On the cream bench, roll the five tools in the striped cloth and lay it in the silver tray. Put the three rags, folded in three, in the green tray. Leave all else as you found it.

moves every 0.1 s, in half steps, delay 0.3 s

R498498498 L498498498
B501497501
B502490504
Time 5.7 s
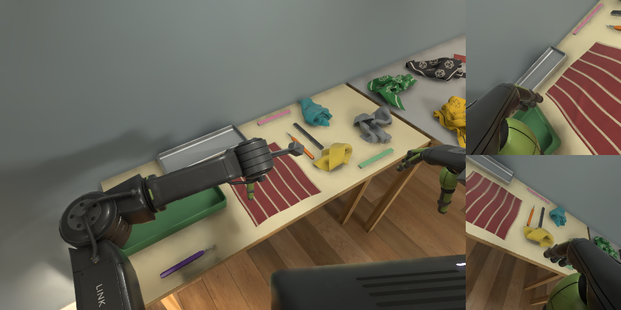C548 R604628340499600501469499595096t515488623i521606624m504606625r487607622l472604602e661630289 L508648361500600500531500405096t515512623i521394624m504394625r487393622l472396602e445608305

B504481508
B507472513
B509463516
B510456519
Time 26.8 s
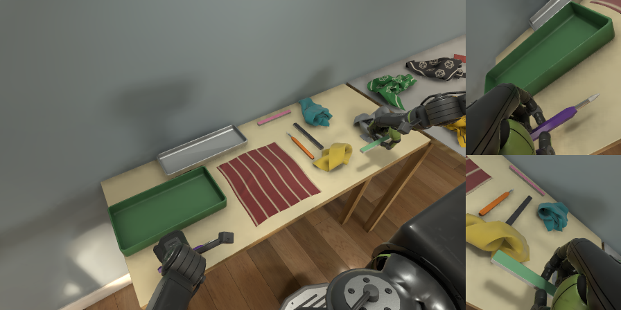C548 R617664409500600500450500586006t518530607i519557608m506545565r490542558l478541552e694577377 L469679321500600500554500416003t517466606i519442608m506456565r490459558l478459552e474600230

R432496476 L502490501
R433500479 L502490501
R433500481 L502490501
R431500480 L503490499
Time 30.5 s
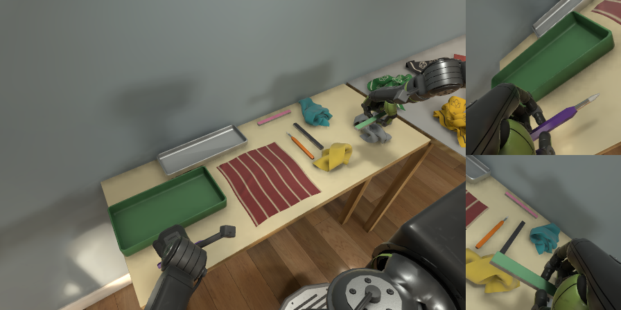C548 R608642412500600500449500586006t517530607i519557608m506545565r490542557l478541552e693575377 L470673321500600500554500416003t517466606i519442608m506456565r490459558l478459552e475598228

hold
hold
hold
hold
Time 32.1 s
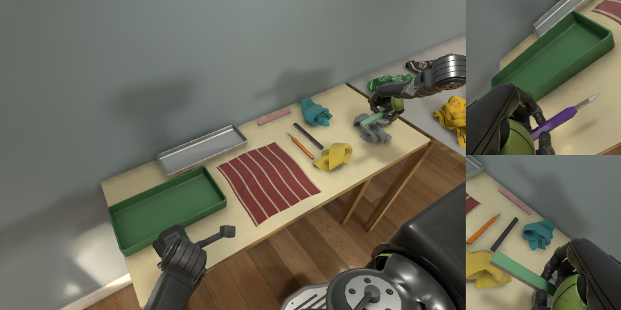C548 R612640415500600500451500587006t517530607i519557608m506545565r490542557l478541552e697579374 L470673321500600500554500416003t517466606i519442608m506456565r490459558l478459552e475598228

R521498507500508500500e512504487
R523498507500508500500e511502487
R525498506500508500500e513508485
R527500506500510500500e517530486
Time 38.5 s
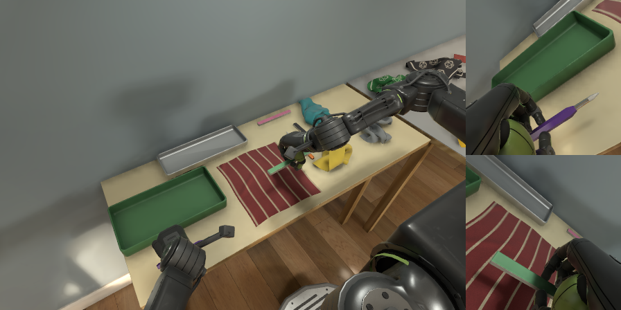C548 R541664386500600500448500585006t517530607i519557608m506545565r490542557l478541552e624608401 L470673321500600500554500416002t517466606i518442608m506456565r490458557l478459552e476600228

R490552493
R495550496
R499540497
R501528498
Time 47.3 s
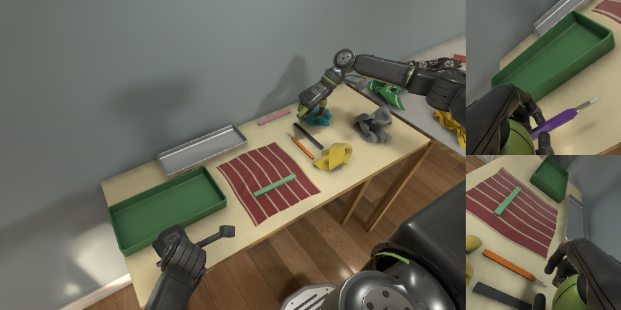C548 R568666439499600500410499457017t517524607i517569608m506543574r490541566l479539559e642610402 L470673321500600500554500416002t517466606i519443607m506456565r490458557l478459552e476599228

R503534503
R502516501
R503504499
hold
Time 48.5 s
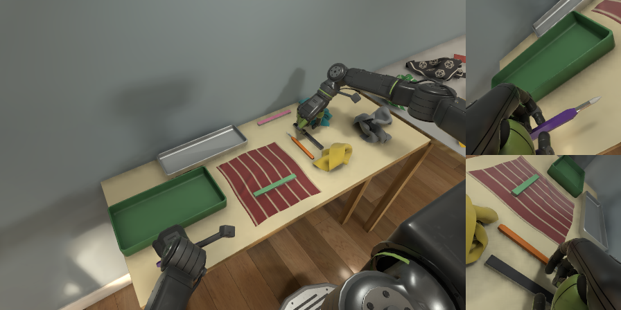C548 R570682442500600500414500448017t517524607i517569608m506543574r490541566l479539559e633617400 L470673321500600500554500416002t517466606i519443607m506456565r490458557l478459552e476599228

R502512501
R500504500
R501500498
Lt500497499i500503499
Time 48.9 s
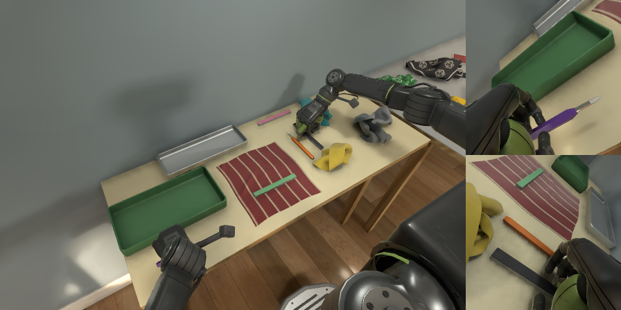C548 R570687442500600500414500448017t517524607i517569608m506543574r490541566l479539559e631620399 L470673321500600500554500416002t517466606i519443607m506456565r490458557l478459552e476599228

hold
hold
R503500499
hold
R503500499
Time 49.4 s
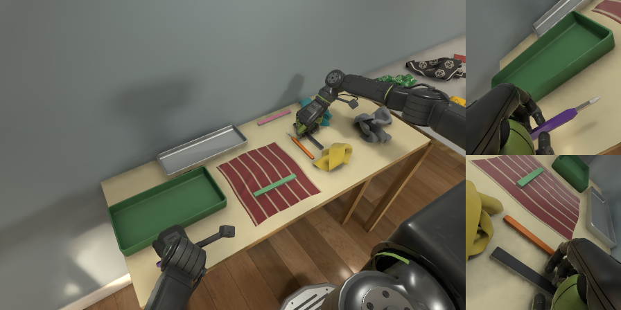C548 R570687442500600500414500448017t517524607i517569608m506543574r490541566l479539559e630620399 L470673321500600500554500416002t517466606i518442607m506456565r490458557l478459552e476599228

R503500499
R503502499
hold
R501500498
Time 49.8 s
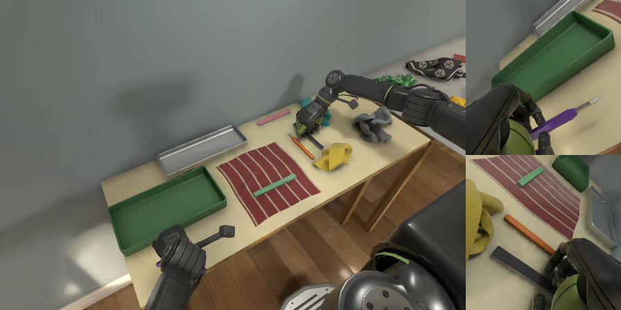C548 R570688442500600500414500448017t517524607i517569608m506543574r490541566l479539559e630620399 L470673321500600500554500416002t516466607i518442607m506456565r490458557l478459552e476599228

R501500498
R503502499
hold
hold
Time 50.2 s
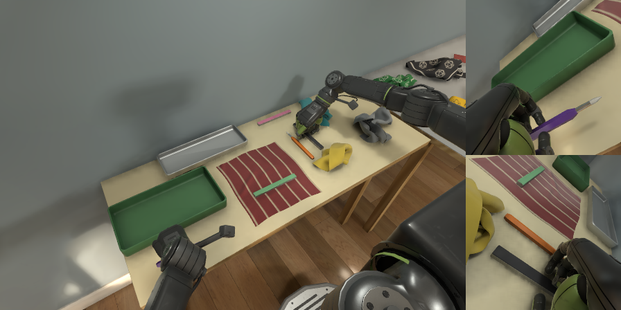C548 R570688442500600500414500448017t517524607i517569608m506543574r490541566l479539559e629621399 L470673321500600500554500416002t516466607i518442607m506456565r490458557l478459552e476599228

Rt500505500i500495500
R503502499
Ri501495500
R503500499i501495500
Ri501495500
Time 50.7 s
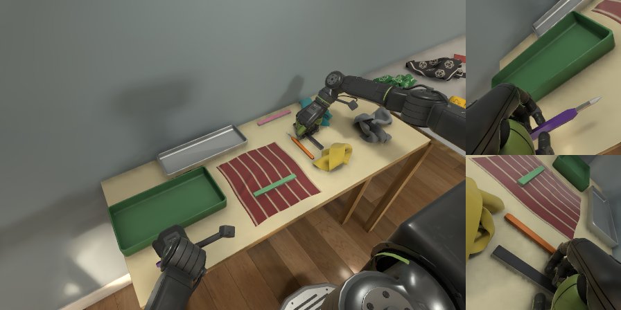C548 R570689442500600500414500448014t517526607i517567608m506543574r490541566l479539559e629621399 L470673321500600500554500416002t516466607i518442607m506456565r490458557l478459552e476599228

Rt500497500i500495500
Ri500495500
Ri500495500
Ri500495500
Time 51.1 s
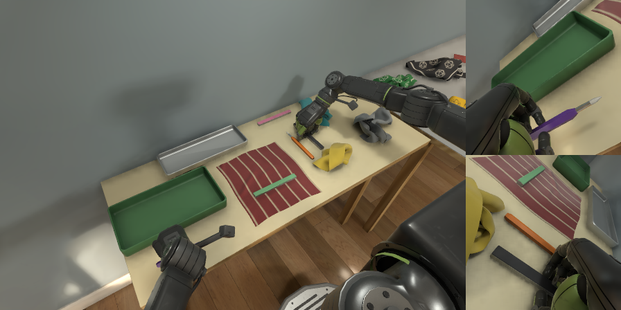C548 R570689442500600500414500448008t517529606i518562608m506543574r490541566l479539559e629621399 L470673321500600500554500416002t516466607i518442607m506456565r490458557l478459552e476599228

Ri500495500
Ri500495500
R504502499t500502499i500499499 Lt501497498
Rt501505498i501498498m500500497r500500497l500501498
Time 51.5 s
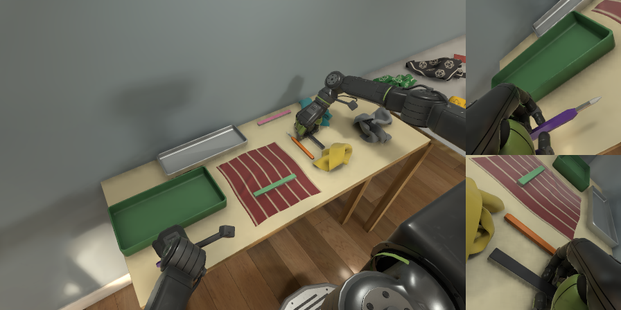C548 R570689442500600500414500448008t517526606i519556608m506543574r490541566l479539559e629621399 L470673321500600500554500416002t516466607i518442607m506456565r490458557l478459552e476599228

R504500501l500500497
Rt500504499m500500497r500500497
Ri500496498m500500497r500500497l501500498
Rm500500497r500500497l501501498
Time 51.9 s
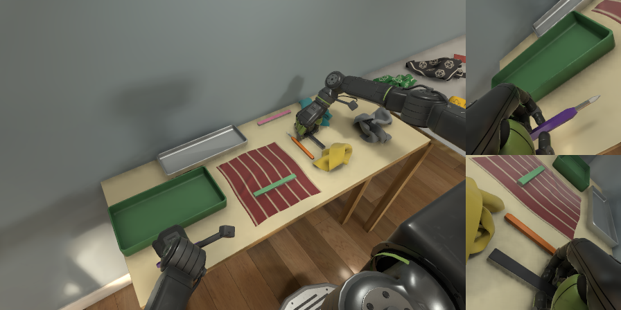C548 R570689442500600500414500448006t518528606i519556607m506543573r490541564l479539558e629621399 L470673321500600500554500416002t517466606i518442607m506456565r490458557l478459552e476599228

hold
Rm500500497r500500497l500500498
R501496498
R501488498m500500497r500501498l500501498
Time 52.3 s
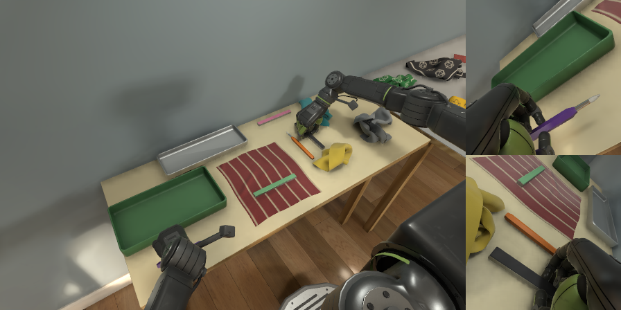C548 R570689442500600500414500448006t517529606i519557608m506543569r490540561l479540555e629621399 L470673321500600500554500416002t517466606i518442607m506456565r490458557l478459552e476599228

R503482499
R503478499
R503478499t500501499m500501499r499501499
R503478499
R503484499
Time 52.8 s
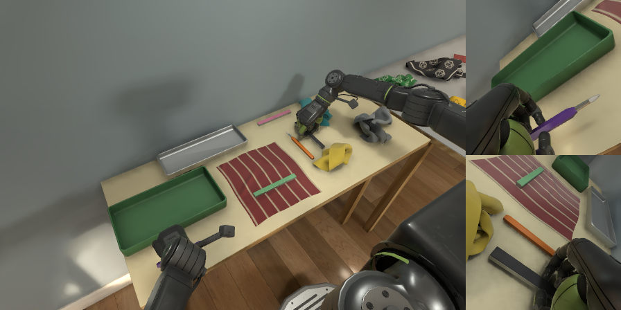C548 R570687442500600500414500448006t517529606i518557608m506543565r490541558l479541553e630620399 L470673321500600500554500416002t517466606i518442607m506456565r490458557l478459552e476599228

hold
R503496499
hold
hold
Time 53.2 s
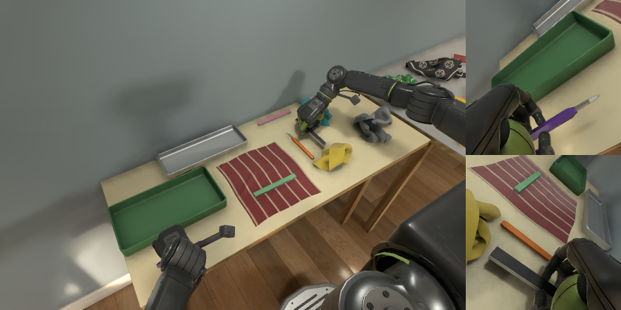C548 R570683442500600500414500448006t517529606i518557608m506544564r490542558l479541552e632619400 L470673321500600500554500416002t517466606i518442607m506456565r490458557l478459552e476599228

R501482498
R499466497
R499448496500502500500
R499436491500504500500
R495434488500506500500
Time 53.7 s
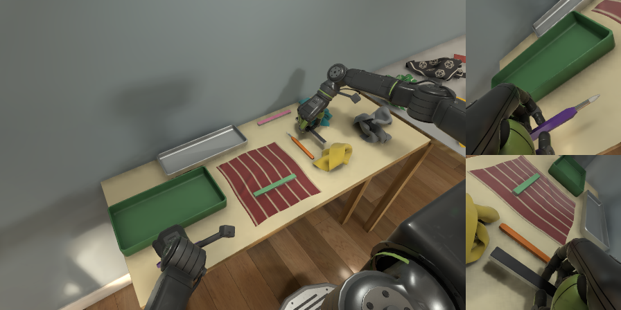C548 R570680442500600500414500448006t517529606i518557608m506544564r490542558l479541552e633618400 L470673321500600500554500416002t517466606i518442607m506456565r490458557l478459552e476599228

R492444485500508500500
R487462481500510500500e522480503
R484478476500514500500
R484486472500520500500
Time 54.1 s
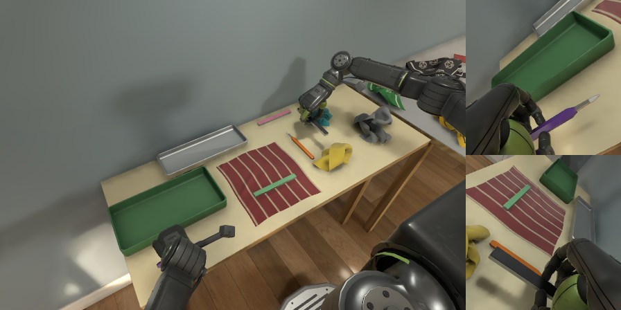C548 R569668440500600500413500452006t517529606i518557608m506544564r490542558l479541552e638613402 L470673321500600500554500416002t517466606i518442607m506456565r490458557l478459552e476599228

R481488467498526499500
R478490462498530499500
R475490459500532500500
R473492458500534500500
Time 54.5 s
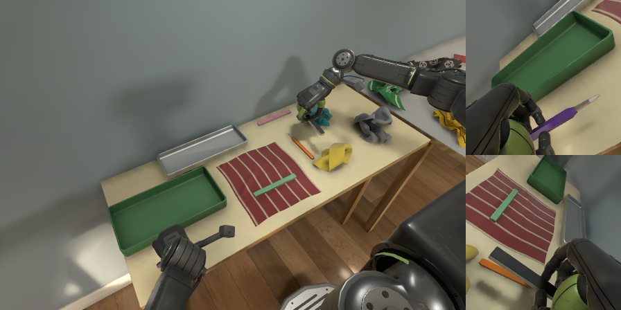C548 R565663436500600500408500461006t517529606i518557608m506544564r490542558l479541552e644610402 L470673321500600500554500416002t517466606i518442607m506456565r490458557l478459552e476600228

R472494456500536500500
R472494456500536500500e510478501
R472494456500536500500
R474496456500538500500
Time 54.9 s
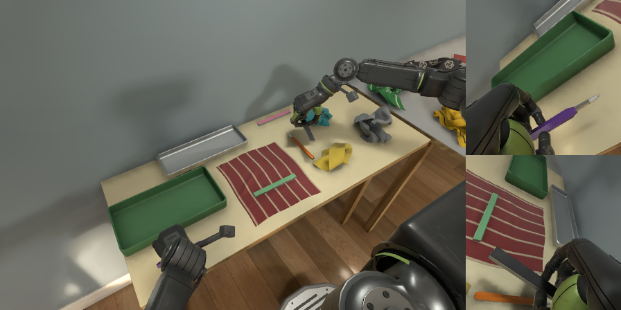C548 R559662426500600500401500487006t517529606i518557608m506544564r490542558l479541552e650609402 L470673321500600500554500416002t517466606i518442607m506456565r490458557l478459552e476600228

R473498458500536500500
R475498461500534500500
R476498463500534500500
R478500464500534500500
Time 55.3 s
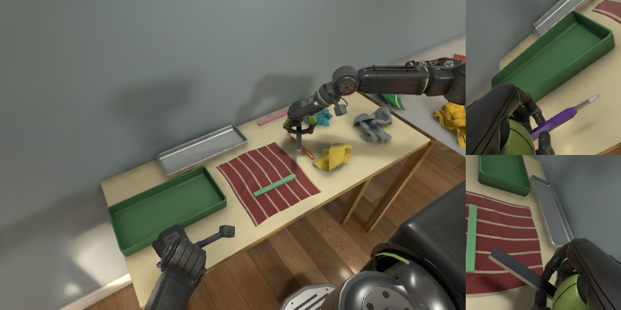C548 R552661416500600500401500514006t517529606i518557608m506544564r490542558l479541552e651604402 L470673321500600500554500416002t517466606i518442607m506456565r490458557l478459552e476600228

R476500463500534500500
R476504463500534500500
R474504462500534500500
R473506464500534500500
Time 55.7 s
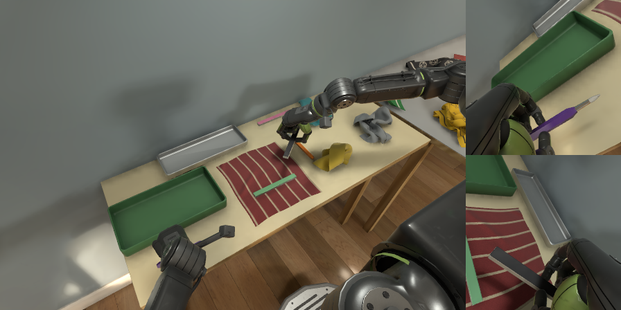C548 R547661409500600500406500535006t517529606i518557608m506544564r490542558l479541552e646604403 L470673321500600500554500416002t517466606i518442607m506456565r490458557l478459552e476600228

R475508465500534500500
R477510466500532500500
R479510466502530501500
R480514469502528501500e446510491
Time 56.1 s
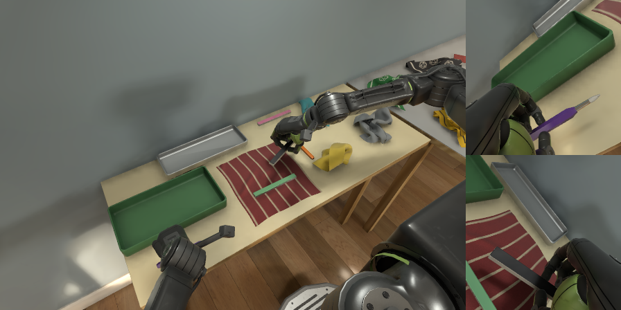C548 R541662401500600500418500558006t517529606i518557608m506544564r490542558l479541552e637606403 L470673321500600500554500416002t517466606i518442607m506456565r490458557l478459552e476600228

R482518469500526500500
R483522474500522500500
R487530475501518498500
R491542482501514498500
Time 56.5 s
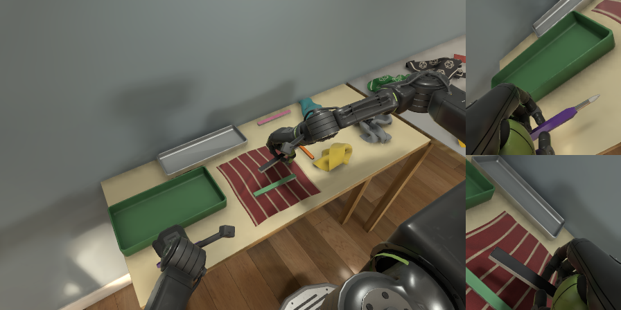C548 R535666393499600500436499577006t517529606i518557608m506544564r490542558l479541552e625609401 L470673321500600500554500416002t517466606i518442607m506456565r490458557l478459552e476600228

R494552486500510500500
R497548491499508502500
R498536493 Li500503500
R499518496500502500500
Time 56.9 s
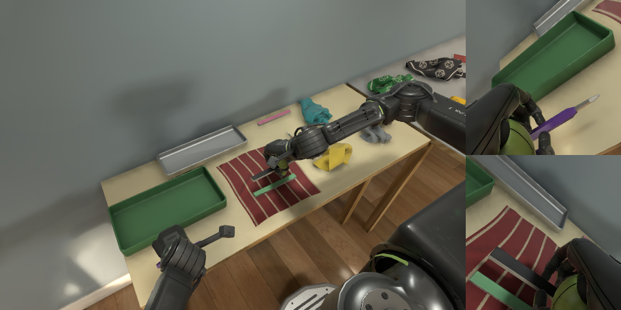C548 R532674388500600500446500584006t517529606i518557608m506544564r490542558l479541552e617614398 L470673321500600500554500416002t517466606i518442607m506456565r490458557l478459552e476600228

hold
Lt501495498i501505498
hold
hold
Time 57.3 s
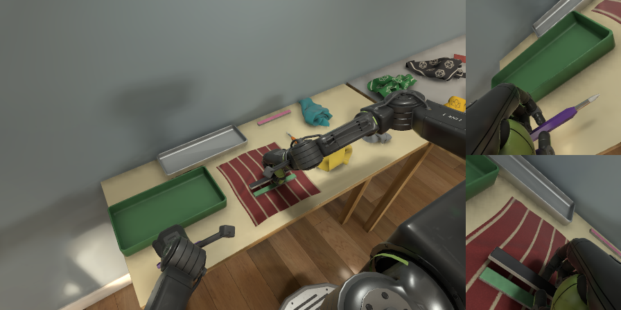C548 R531681387500600500449500586006t517529606i518556608m506544564r490542558l479541552e614620396 L470673321500600500554500416002t517466606i518442609m506456565r490458557l478459552e476600228

R504500499
R504502499
R503506499500498500500t499501499i501495498
R502510501
